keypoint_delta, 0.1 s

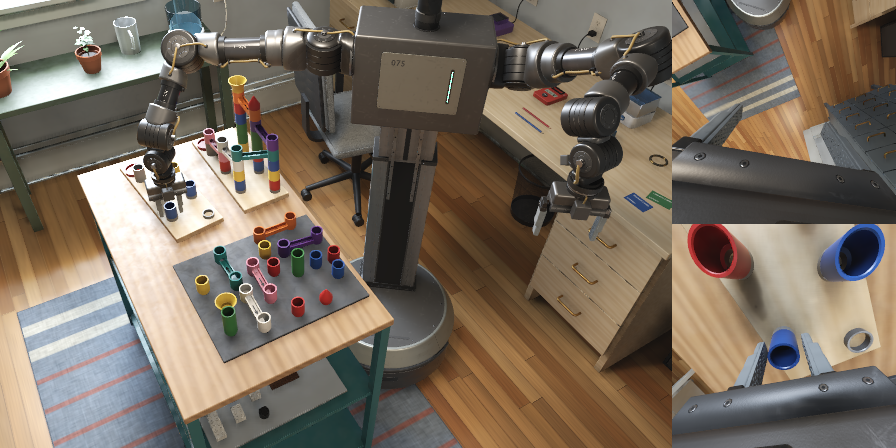R -460 1314 1347, -1 100 0, 93 1 37, 48. L 528 948 933, 0 100 -1, 99 0 -11, 110. Base. Camera 1368, 2 71 70, 100 -3 0

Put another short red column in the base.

R500493500 L500500500499501500499501500 B500500500
